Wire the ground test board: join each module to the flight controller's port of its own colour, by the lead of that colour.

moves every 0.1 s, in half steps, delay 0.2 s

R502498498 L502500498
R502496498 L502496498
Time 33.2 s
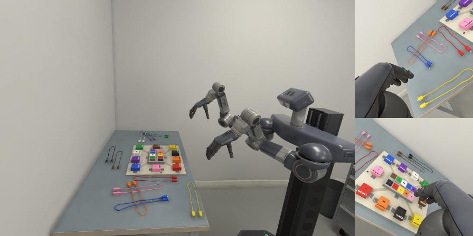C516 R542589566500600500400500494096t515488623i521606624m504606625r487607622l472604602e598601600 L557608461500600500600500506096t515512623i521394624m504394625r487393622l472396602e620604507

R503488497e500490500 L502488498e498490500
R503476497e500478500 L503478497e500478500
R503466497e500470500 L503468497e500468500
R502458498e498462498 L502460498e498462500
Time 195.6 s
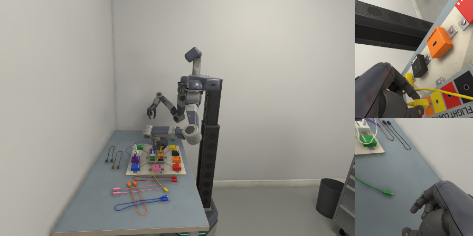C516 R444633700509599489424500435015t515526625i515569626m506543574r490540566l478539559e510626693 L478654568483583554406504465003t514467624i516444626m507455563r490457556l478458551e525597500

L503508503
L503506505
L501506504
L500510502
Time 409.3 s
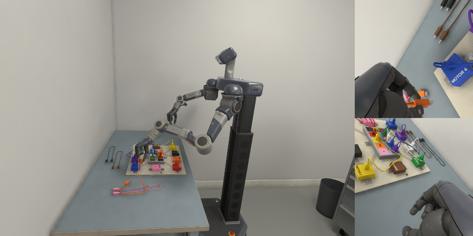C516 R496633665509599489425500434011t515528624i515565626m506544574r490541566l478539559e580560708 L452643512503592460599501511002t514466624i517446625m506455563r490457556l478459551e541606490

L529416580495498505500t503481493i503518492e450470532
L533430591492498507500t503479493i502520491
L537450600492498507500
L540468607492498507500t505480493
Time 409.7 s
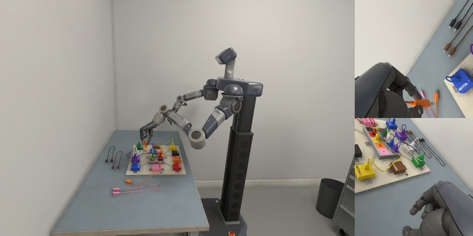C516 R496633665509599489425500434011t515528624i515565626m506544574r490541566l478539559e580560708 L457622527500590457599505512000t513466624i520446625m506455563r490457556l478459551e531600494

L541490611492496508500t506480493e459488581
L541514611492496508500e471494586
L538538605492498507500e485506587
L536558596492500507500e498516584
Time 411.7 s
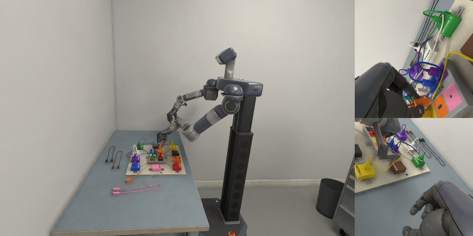C516 R496633665509599489425500434011t515528624i515565626m506544574r490541566l478539559e580559708 L475652580490583445597520513002t516466625i516445626m506455563r490457556l478459550e527607536

L502500498
L500508498494500490500
L500516498484502478500
L498518500481502475500
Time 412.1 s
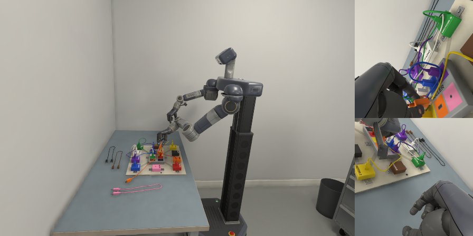C516 R496633665509599489425499434011t515528624i515565626m506544574r490541566l478539559e580559708 L475652580490583445597520513002t515466624i516445626m506455563r490457556l478459550e527607536

L498518500484502478500
L500512498491502486500
L501506496e496492507
L501504496e496494501
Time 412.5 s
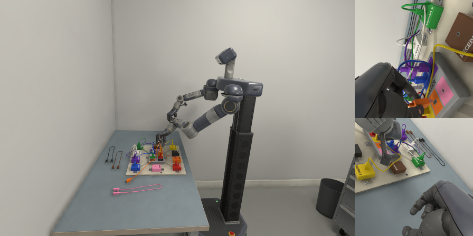C516 R496633665509599489425500434011t515528624i515565626m506544574r490541566l478539559e580559708 L475655580502577436599506511002t515466624i516445626m506455563r490457556l478459550e526605543

L501504496
L503504497500498500500
R502498498 L503504497500496500500
L502504498492496500500
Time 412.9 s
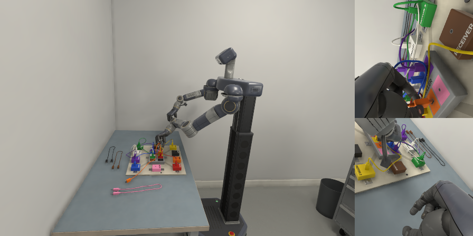C516 R496633665509599489425500434011t515528624i515565626m506544574r490541566l478539559e580559708 L475657580505575434599503510002t515466624i516445626m506455563r490457556l478459550e525604543

L502506500484498498500t500489497i502512495
L502506498t501487496i503515494
L503504495502498500500t502484495i503517493
L504502493518498502500t502482494i503518492
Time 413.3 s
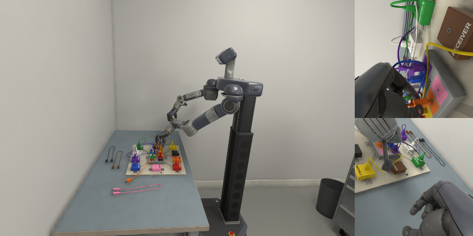C516 R496633665509599489425499434011t515528624i515565626m506544574r490541566l478539559e580559708 L475658580506571430599503512001t514466624i516445625m506455563r490457556l478459550e526603548

L504502491528500502500t503480493i503520491
L504502491520500502500t503479492i503521490
L505504497504498501500t506479492
L504506501492498498500i501520491
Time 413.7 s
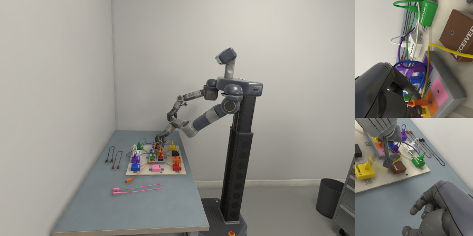C516 R496633665509599489425499434011t515528624i515565626m506544574r490541566l478539559e580559708 L474658580506576435599503513000t512465624i519446625m506455563r490457556l478459550e526604542

L504506501488498497500
L504504499490500498500
L505502497496500499500
hold
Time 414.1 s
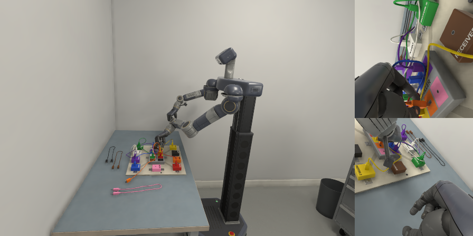C516 R496633665509599489425499434011t515528624i515565626m506544574r490541566l478539559e580559708 L474658580507576435599503514000t508464623i516446625m506455563r490457556l478459550e526604544

hold
hold
L504494501
L502486502
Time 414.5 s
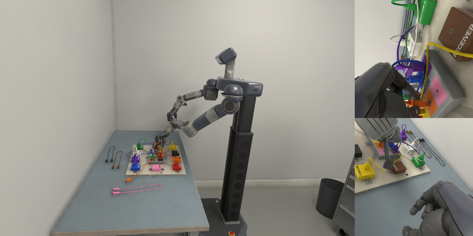C516 R496633665509599489425500434011t515528624i515565626m506544574r490541566l478539559e580559708 L475658579507575434599503514000t508464623i516446625m506455563r490457556l478459550e526604545

L500478502t508482494i503518492
L502478500t507489497i502512496
L502486498t507491498i499510497
Li495508497
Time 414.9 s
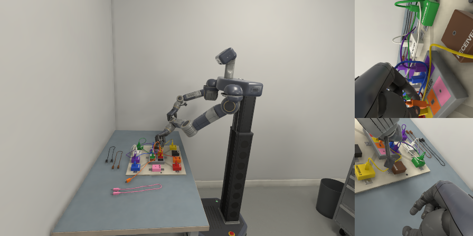C516 R496633665509599489425500434011t515528624i515565626m506544574r490541566l478539559e580559708 L475656580507575434599503514000t509464623i519446625m506455563r490457556l478459550e525603545

Lt507491498i500511496
L502498498i502512496
hold
hold
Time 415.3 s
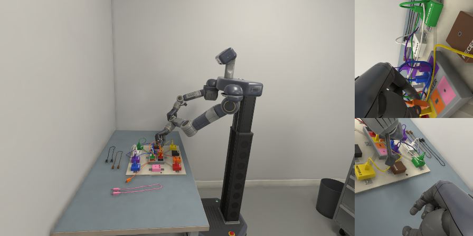C516 R496633665509599489425499434011t515528624i515565626m506544574r490541566l478539559e580559708 L475654580507575434599503514000t510465624i517445626m506455563r490457556l478459550e525603545

L502500498506494510500
L505502497513488517500
L505504495519482525500
L505506497521480527500
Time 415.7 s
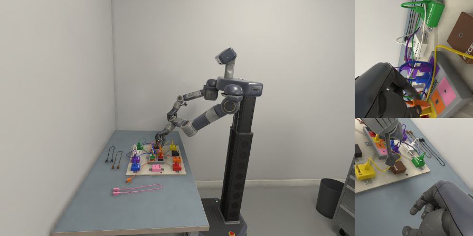C516 R496633665509599489425500434011t515528624i515565626m506544574r490541566l478539559e580559708 L475654580506576436599505516000t511465624i517445626m506455563r490457556l478459550e525603545

L505506497518484522500
L505504497511488517500
L503504497504494509500
L501502496
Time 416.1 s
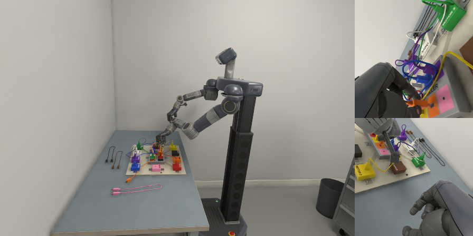C516 R496633665509599489425500434011t515528624i515565626m506544574r490541566l478539559e580559708 L475656580500585448593519530000t511465624i517445626m506455563r490457556l478459550e527606542

L501504496
L503504497
L503504497502498500500
L502504498500496500500
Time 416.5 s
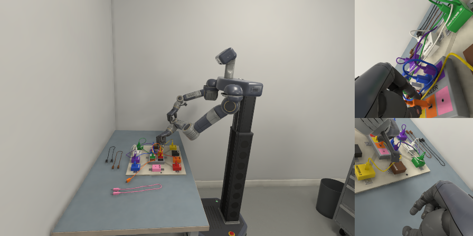C516 R496633665509599489425499434011t515528624i515565626m506544574r490541566l478539559e580559708 L475657580498586449592522533000t511465624i517445626m506455563r490457556l478459550e528607542

L502504500490496498500
L502504500484498498500t505487496i501514494
L502504498t506485495i502516493
L503504495504500501500t506482495i502518493e495498493
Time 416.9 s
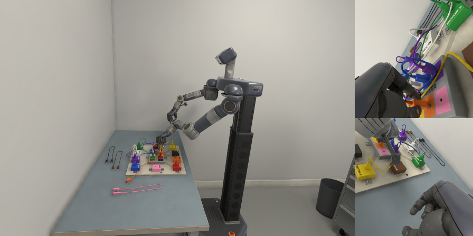C516 R496633665509599489425499434011t515528624i515565626m506544574r490541566l478539559e580559708 L475658580499585447591523535000t511465624i517445626m506455563r490457556l478459550e528607544

L502502490520498502500t506480494i503520492
L502502490528498502500t507478493i504522491
L504504493t508477492i505523490
L505506497500498498500i503524489
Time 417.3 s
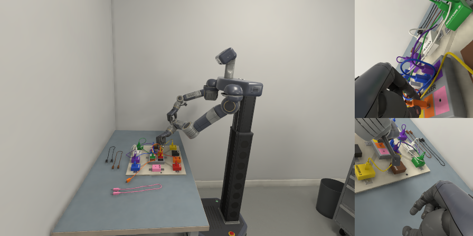C516 R496633666509599489425499434011t515528624i515565626m506544574r490541566l478539559e580559708 L475658580499584446591524535000t510465624i516446626m506455563r490457556l478459550e528606543

L504506501490498498500
L504506501488500497500
L505506497492500498500
hold
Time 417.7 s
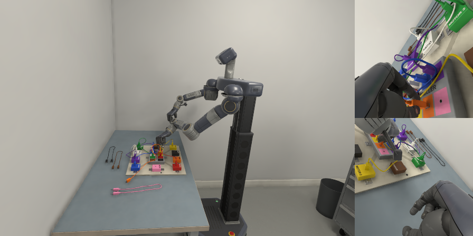C516 R496633665509599489425500434011t515528624i515565626m506544574r490541566l478539559e580559708 L475658580499588452590521538000t508463624i516446626m506455563r490457556l478459550e528607542

hold
hold
Lt509474490i505527487
Lt510469486i506533483
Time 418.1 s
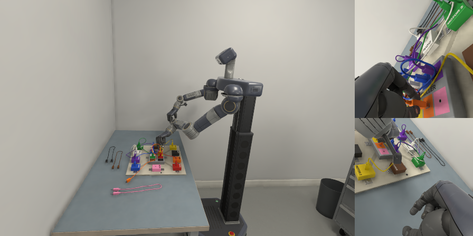C516 R496633665509599489425499434011t515528624i515565626m506544574r490541566l478539559e580559708 L475658580499586449590522537000t508463624i516446626m506455563r490457556l478459550e528606543

Lt510468485i506534481
Li507534481
Lt511468485
hold
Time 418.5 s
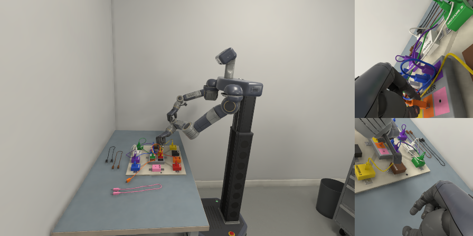C516 R496633665509599489425499434011t515528624i515565626m506544574r490541566l478539559e580559708 L475658580499586449590522537000t508463624i517446626m506455563r490457556l478459550e528606543

hold
hold
L507508495500498500500
L509512496500498502500
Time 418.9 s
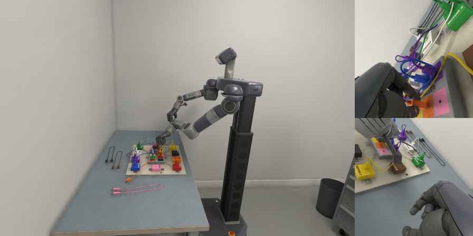C516 R496633665509599489425499434011t515528624i515565626m506544574r490541566l478539559e580559708 L475658580499586449590523537000t507463623i517446626m506455563r490457556l478459550e528607543

L509516496498498502500
L510518494498496500500
L510518492
L510518492500500498500
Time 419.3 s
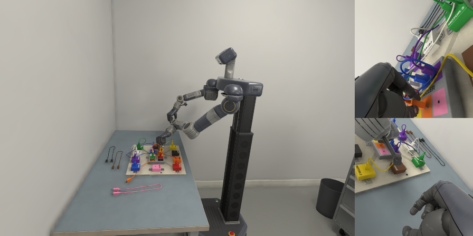C516 R496633665509599489425499434011t515528624i515565626m506544574r490541566l478539559e580559708 L475659580497586448589525538000t506462623i517446626m506455563r490457556l478459550e528607544

hold
hold
hold
L510516492501498496500
L510516490501488496500
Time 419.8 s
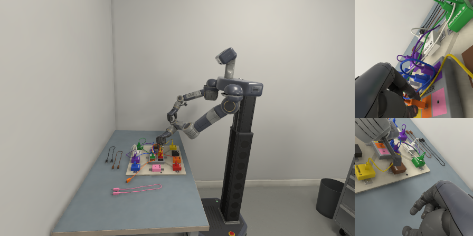C516 R496633665509599489425499434011t515528624i515565626m506544574r490541566l478539559e580559708 L475659581497586449589526538000t506461623i516446626m506455563r490457556l478459550e528607545

L510514490501480496500
L510514490499480496500
L510514492499486496500
L510512492501496496500
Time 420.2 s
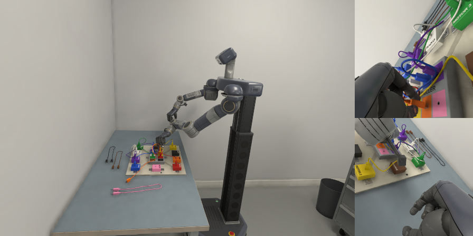C516 R496633665509599489425499434011t515528624i515565626m506544574r490541566l478539559e580559708 L475659580502586449585526546000t505461623i516446626m506455563r490457556l478459550e528606548

L510512492501504496500
L510512490500510498500
L511512488500514498500
L513512488499514496500
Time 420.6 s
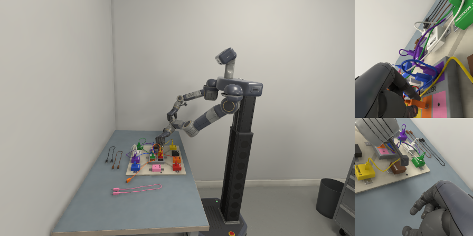C516 R496633665509599489425499434011t515528624i515565626m506544574r490541566l478539559e580559708 L475659580502586449584526547000t505462623i517446626m506455563r490457556l478459550e528605549

L514512491499510496500
hold
L511514494
L510514494499494496500
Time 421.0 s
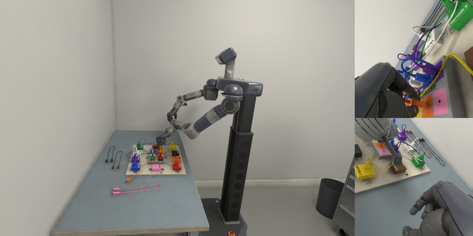C516 R496633665509599489425499434011t515528624i515565626m506544574r490541566l478539559e580559708 L475659580498586449588526540000t506462623i516446626m506455563r490457556l478459550e529607545

L507514495501488496500
L506514493500486498500
L506512491499486496500
L508512492499490496500
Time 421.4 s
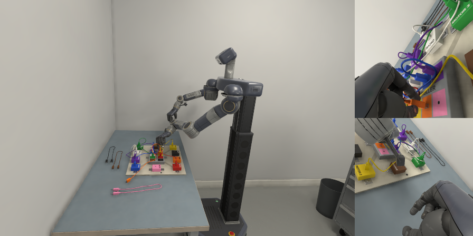C516 R496633665509599489425499434011t515528624i515565626m506544574r490541566l478539559e580559708 L475659580500586449586526544000t505462623i517446626m506455563r490457556l478459550e529606547

L510512490
L512512490500504498500
L512514492501510496500
L512514492
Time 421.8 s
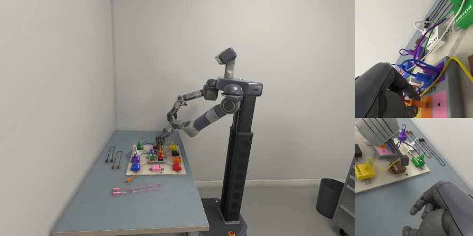C516 R496633665509599489425499434011t515528624i515565626m506544574r490541566l478539559e580559708 L475659580503586449584526548000t505462623i517446626m506455563r490457556l478459550e528605550

hold
hold
L510512492498490500500
L510512494498482502500
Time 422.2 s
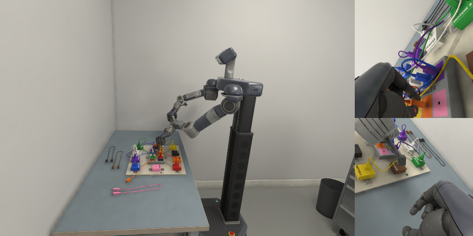C516 R496633665509599489425499434011t515528624i515565626m506544574r490541566l478539559e580559708 L475659580501586449586526545000t506462623i516446626m506455563r490457556l478459550e529606547

L507512495498482500500
L507512495499488496500
L511512496501496496500
L513510495500504498500
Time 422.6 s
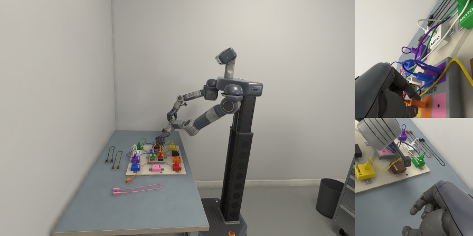C516 R496633665509599489425499434011t515528624i515565626m506544574r490541566l478539559e580559708 L475659580505585448580528553000t505461623i517446626m506455563r490457556l478459550e529604552

L514510493500510498500
L514512493501514496500
L512512490501514496500
L510512490501510496500
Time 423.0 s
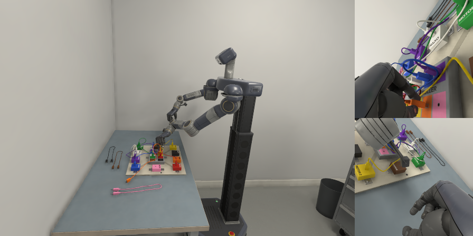C516 R496633665509599489425500434011t515528624i515565626m506544574r490541566l478539559e580559708 L475659580502585448582528549000t505462623i517446626m506455563r490457556l478459550e529605551

hold
L508512492499500496500
L506512493499494496500
L507512495498490498500
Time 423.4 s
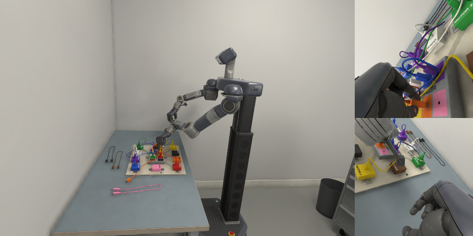C516 R496633665509599489425499434011t515528624i515565626m506544574r490541566l478539559e580559708 L475659580499586448585528544000t506462623i517446626m506455563r490457556l478459550e529606547

L509512496500486498500
L509512496501486496500
L511512494501490496500
L512512492
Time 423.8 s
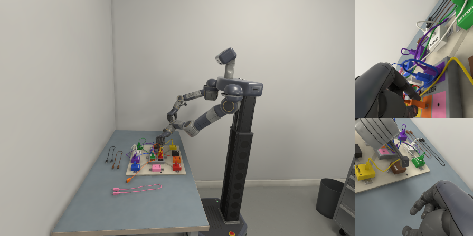C516 R496633665509599489425499434011t515528624i515565626m506544574r490541566l478539559e580559708 L475659580503585448581528551000t505462623i517446626m506455563r490457556l478459550e529605551

L512512492501504496500
L512512492499510496500
hold
hold
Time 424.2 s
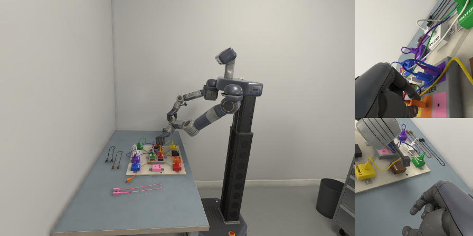C516 R496633665509599489425499434011t515528624i515565626m506544574r490541566l478539559e580559708 L475659580503585448581528551000t505462623i517446626m506455563r490457556l478459550e529605552

hold
Lt513468485i507535480
Lt513467485i507536480
L511516494500498498500
L511520494500498500500
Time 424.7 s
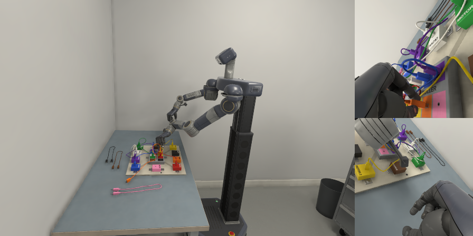C516 R496633665509599489425499434011t515528624i515565626m506544574r490541566l478539559e580559708 L475659580502585448582528549000t506462623i517446626m506455563r490457556l478459550e529605551

L511520494
Li507538479
hold
hold
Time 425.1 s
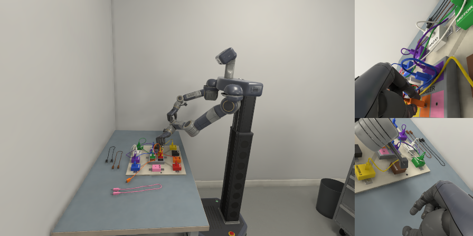C516 R496633665509599489425499434011t515528624i515565626m506544574r490541566l478539559e580559708 L475660581501585447582530550000t505459622i517444627m506455563r490457556l478459550e529605552

Lt514466482i508542475
Li508543474
L512518490498498498500
L514522491498496498500
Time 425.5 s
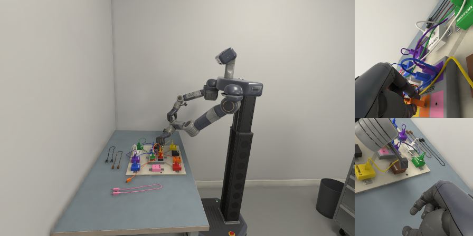C516 R496633665509599489425499434011t515528624i515565626m506544574r490541566l478539559e580559708 L475660581501585447582529550000t505458622i517444627m506455563r490457556l478459550e530605552

hold
hold
hold
hold
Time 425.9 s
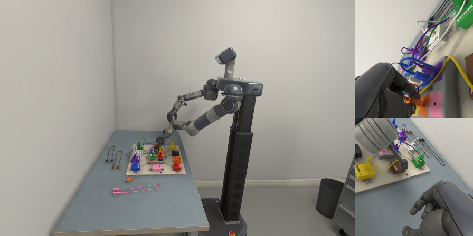C516 R496633665509599489425499434011t515528624i515565626m506544574r490541566l478539559e580559708 L475660581501585447581531550000t504456621i517443627m506455563r490457556l478459550e530605553

hold
L515518489498500498500
L517518487498500502500
L519522488498498502500
L517524489498496498500
hold
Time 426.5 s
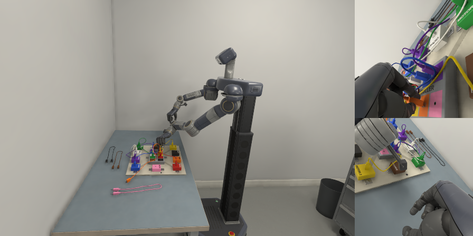C516 R496633665509599489425499434011t515528624i515565626m506544574r490541566l478539559e580559708 L475660581499584446580533550000t504456621i517443627m506455563r490457556l478459550e530606553

hold
L515520487
hold
hold
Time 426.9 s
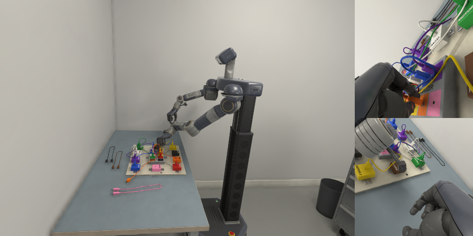C516 R496633665509599489425499434011t515528624i515565626m506544574r490541566l478539559e580559708 L476661581498584445579535550000t503453620i517441627m506455563r490457556l478459550e531605554

hold
L517518487
L519518490
Le502500500
L519520488
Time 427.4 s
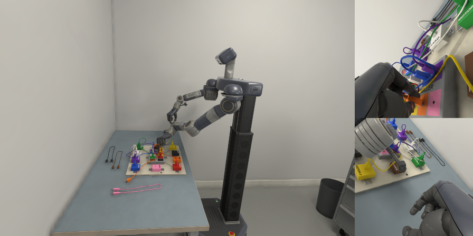C516 R496633665509599489425499434011t515528624i515565626m506544574r490541566l478539559e580559708 L476661581498584445579535550000t504453620i517441628m506455563r490457556l478459550e531606553

hold
L519520488499498494500
hold
L517518487
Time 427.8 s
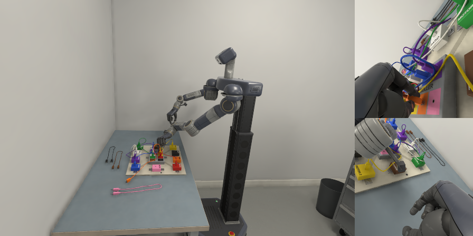C516 R496633665509599489425499434011t515528624i515565626m506544574r490541566l478539559e580559708 L476661581498584445579535550000t504452620i517439628m506455563r490457556l478459550e530605553

hold
hold
L505502485t508486494i502527490
L496488481t500501500i500501500
L495488485t500501500i499497500
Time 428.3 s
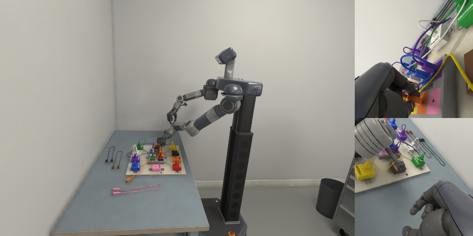C516 R496633665509599489425499434011t515528624i515565626m506544574r490541566l478539559e580559708 L476661581498583445579535550000t504452619i517439628m506455563r490457556l478459550e531605553

L499492494500500498500t500501499i498495500
L502496498503508497500t501502500i499495500
L502496498506516491500t504508502i498491499m500501503r500501502l500501501
L501496496510526484500t509514503i497491497m500501506r500500504l500501503
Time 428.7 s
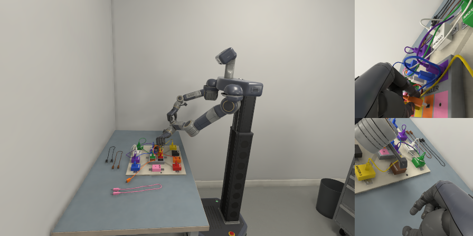C516 R496633665509599489425500434011t515528624i515565626m506544574r490541566l478539559e580559708 L475659578500584445580533551000t502455620i518439628m506455563r490457556l478459550e529605551

L501494496513536478500t511514503i497496496r500501505l501502506
L503492497513540476500t508507502i499501498r500503505
L505494497513538478500i500504500m500500502r500503504l501500502e497506438
L502496498512530482500m500500502r500502503l500500502
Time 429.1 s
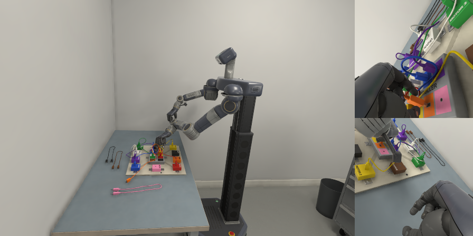C516 R496633665509599489425499434011t515528624i515565626m506544574r490541566l478539559e580559708 L475659579500587450589522539006t508465622i516433626m506456567r490457559l478460552e529608540

L502496498509522488500i500503500m500500502r500500502
Lm500500502r500500502
L502500498502502498500m500500502r500500502l501500502
Lm500500502
